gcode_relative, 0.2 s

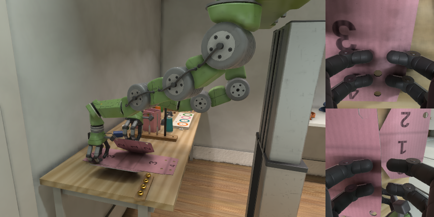R 484 -31 95, -5 62 -79, -4 78 62, 16, tips 18 -16 130, 18 16 130, -18 16 131, -18 -16 130. L 633 12 -9, 0 0 -100, -6 100 0, 16, tips 18 16 131, 18 -16 131, -18 -16 131, -18 16 131. Base. Camera 74 786 487, 29 -92 -25, -95 -30 2

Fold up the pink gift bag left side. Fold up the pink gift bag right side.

T1 G91 G1 X-1.0 Y21.7 Z-18.0 A1.6 B-0.2 C-0.4 S16.1
T2 G91 G1 X0.0 Y0.0 Z0.0 A0.0 B0.0 C0.0 S17.6
